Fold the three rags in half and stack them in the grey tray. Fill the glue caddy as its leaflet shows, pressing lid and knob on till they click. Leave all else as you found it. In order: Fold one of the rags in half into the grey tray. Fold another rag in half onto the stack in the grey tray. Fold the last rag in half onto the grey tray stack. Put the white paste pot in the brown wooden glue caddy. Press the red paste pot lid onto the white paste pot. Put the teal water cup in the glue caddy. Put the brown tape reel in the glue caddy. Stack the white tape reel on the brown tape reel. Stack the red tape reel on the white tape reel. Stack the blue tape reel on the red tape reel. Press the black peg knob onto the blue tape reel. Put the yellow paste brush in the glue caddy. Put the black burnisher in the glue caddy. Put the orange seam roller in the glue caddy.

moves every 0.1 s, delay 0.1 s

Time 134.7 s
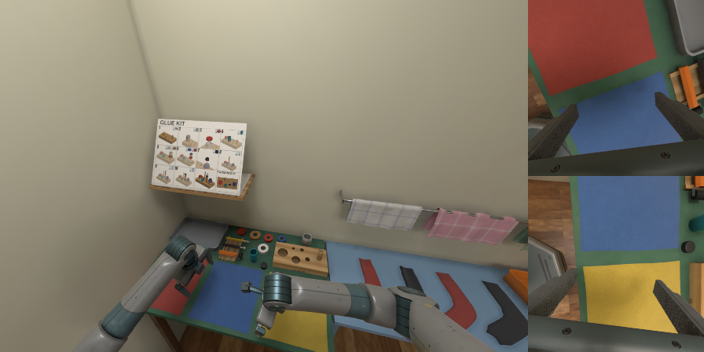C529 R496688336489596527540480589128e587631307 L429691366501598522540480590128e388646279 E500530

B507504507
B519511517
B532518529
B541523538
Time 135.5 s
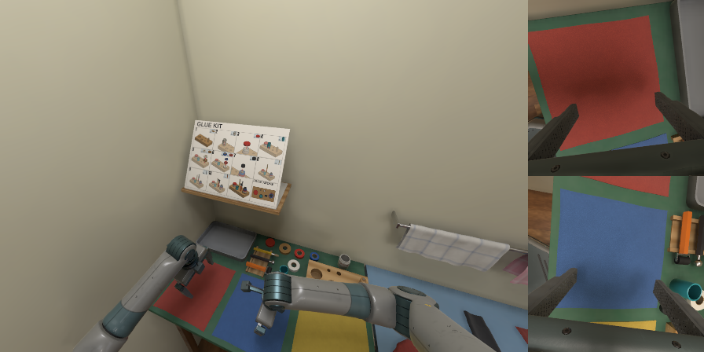C530 R497688335489596526540480589128e590631301 L429691365501598522540480590128e390646277 E500530

B519511519
hold
hold
hold
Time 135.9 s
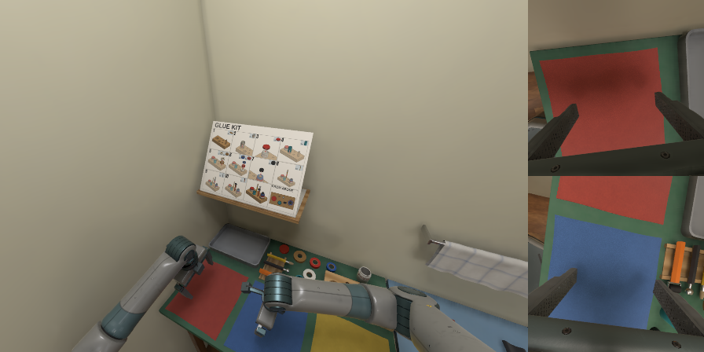C530 R497688334490596526540480589128e589631305 L430691364501598522540480590128e389646278 E500530

hold
hold
hold
hold
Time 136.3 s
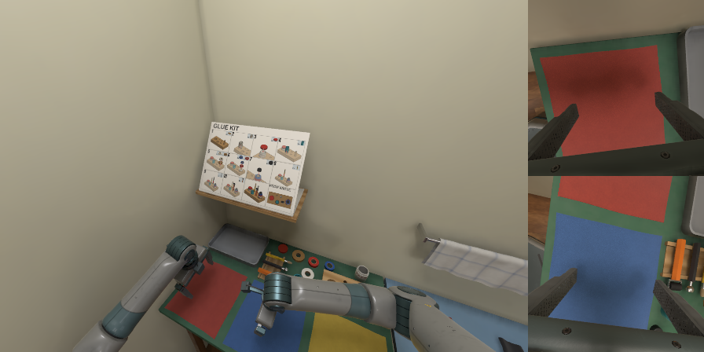C529 R496688336489596527540480589128e587631307 L429691366501598522540480590128e388646279 E500530

hold
hold
hold
hold
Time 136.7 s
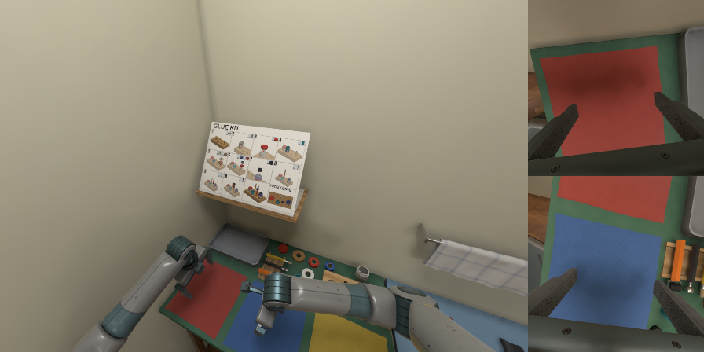C529 R496688336489596527540480589128e587631307 L429691366501598522540480589128e388646279 E500530

hold
E501506
E506526
E512556
E518582
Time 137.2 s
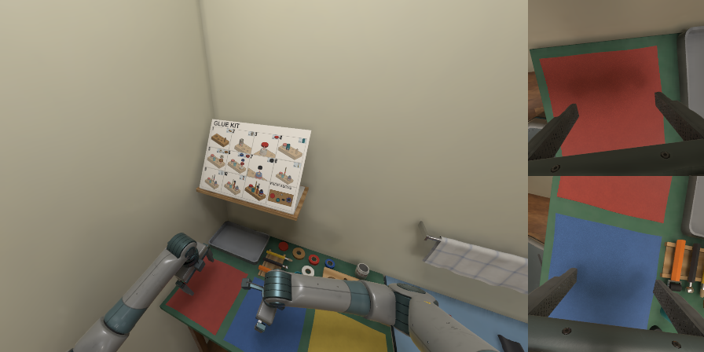C531 R497687336489596527540480589128e588631306 L430690366501598522540480589128e388646280 E501531

E519589
E516573
hold
hold
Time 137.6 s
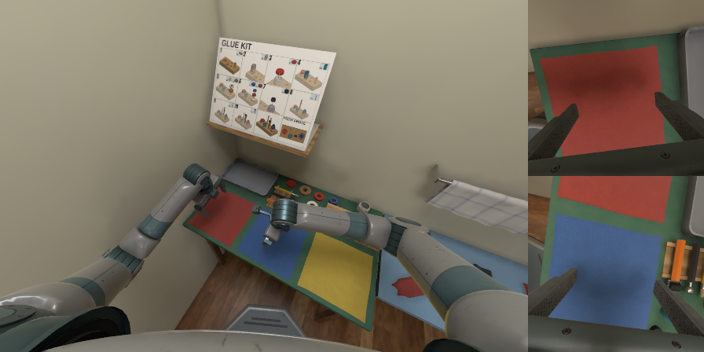C550 R504681338491596527546480586128e593625302 L439684373502598522546480586128e392640290 E505550

hold
hold
hold
hold
hold
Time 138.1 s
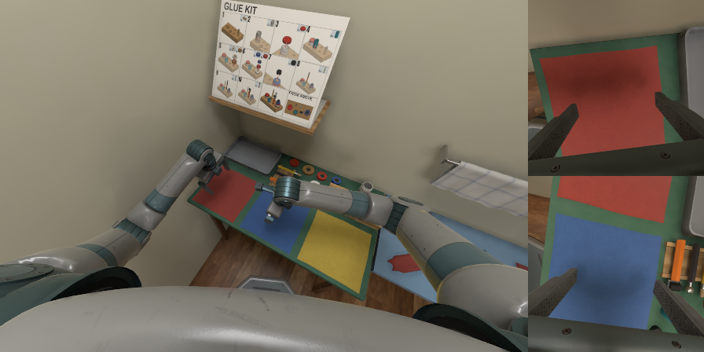C554 R506680339492596528548480585128e594623302 L441683374502598522548480586128e393638292 E506554

R493501503499500500494 L498500500499500500494
R485504508498500500483 L495502502498500501483
R472507514496500500500 L491505504497500501500
R464510519495500499488 L488507506497500501488
R458510522495501499500 L487508507496500501500
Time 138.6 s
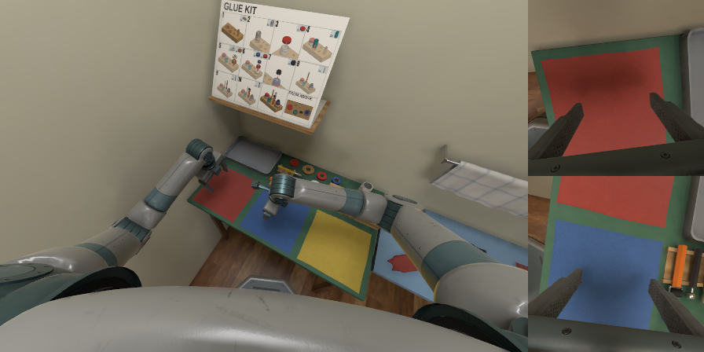C554 R502682341492596525548482586111e589624304 L440684375502598520548482586111e392638293 E506554

R457511523495501499488 L486508507496500501488
R457511523495501499500 L486509506496500502500
R457511523495500499489 L486508506496500502489
R457511523495500500500 L487508507496500502500
